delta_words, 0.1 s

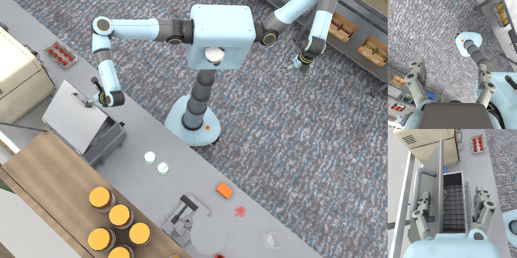R -346 1320 690, -65 66 36, 62 19 76, 91. L 648 1159 795, 0 100 0, -100 0 -9, 104. Camera 1718, 12 92 38, 99 -13 0

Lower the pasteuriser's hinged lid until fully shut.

R right 15 down 37 away 22 cw 1 tipleft 5 open 9 L right 0
